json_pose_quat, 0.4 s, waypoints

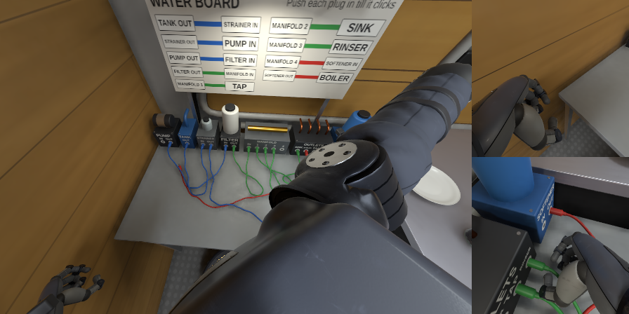R 132 -700 35, 51 -21 -83, -71 -65 -28, 13, tips 17 27 107, 17 67 108, 6 44 74, -10 40 66, -22 40 58. L 368 242 152, 18 -46 -87, -93 -36 0, 14, tips 17 -27 106, 17 -67 108, 7 -43 75, -10 -40 66, -22 -39 59. Base. Head -43 54. Camera 103 -50 701, 43 -40 -81, -68 -73 0
{"right": {"position": [0.132, -0.700, 0.035], "rotation": [0.018, -0.860, 0.421, -0.290], "gripper": 0.013, "thumb": [0.017, 0.027, 0.107], "index": [0.017, 0.067, 0.108], "middle": [0.006, 0.044, 0.074], "ring": [-0.010, 0.040, 0.066], "little": [-0.022, 0.040, 0.058]}, "left": {"position": [0.368, 0.242, 0.152], "rotation": [0.145, 0.798, -0.544, 0.213], "gripper": 0.014, "thumb": [0.017, -0.027, 0.106], "index": [0.017, -0.067, 0.108], "middle": [0.007, -0.043, 0.075], "ring": [-0.010, -0.040, 0.066], "little": [-0.022, -0.039, 0.059]}, "base": [0.000, 0.000, 0.000], "head": [-0.753, 0.948]}

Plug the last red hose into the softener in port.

{"right": {"position": [0.123, -0.693, 0.053], "rotation": [0.017, -0.857, 0.425, -0.290], "gripper": 0.011, "thumb": [0.017, 0.028, 0.106], "index": [0.017, 0.066, 0.108], "middle": [0.006, 0.043, 0.075], "ring": [-0.010, 0.040, 0.065], "little": [-0.021, 0.040, 0.059]}, "left": {"index": [0.017, -0.066, 0.108], "little": [-0.021, -0.039, 0.059]}, "head": [-0.750, 0.948]}
